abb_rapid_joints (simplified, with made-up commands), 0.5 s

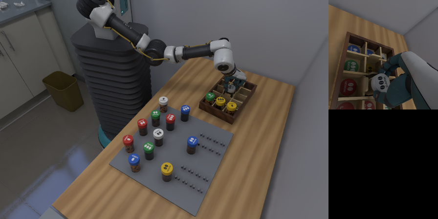R joints 51 -3 60 22 -79 -41, 665 -130 85, 2 0 -100, 72 70 1, 35, tips 15 21 124, 24 71 125, 6 71 126, -10 42 56, -22 42 51. Torso joints 343. Base. Camera 576 -980 757, -20 66 -72, 96 28 0
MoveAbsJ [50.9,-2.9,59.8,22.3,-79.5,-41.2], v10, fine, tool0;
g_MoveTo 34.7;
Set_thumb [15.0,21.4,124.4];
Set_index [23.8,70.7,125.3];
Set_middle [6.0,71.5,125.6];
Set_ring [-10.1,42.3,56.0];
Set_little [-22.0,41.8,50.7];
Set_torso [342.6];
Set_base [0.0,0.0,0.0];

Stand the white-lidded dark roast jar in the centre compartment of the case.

MoveAbsJ [50.8,-2.9,59.6,22.4,-79.0,-41.4], v10, fine, tool0;
g_MoveTo 33.7;
Set_thumb [14.6,20.3,124.4];
Set_index [23.9,71.3,125.3];
Set_middle [6.0,72.0,125.6];
Set_ring [-10.6,41.8,56.7];
Set_little [-21.6,41.8,50.6];
Set_base [0.2,0.0,0.0];
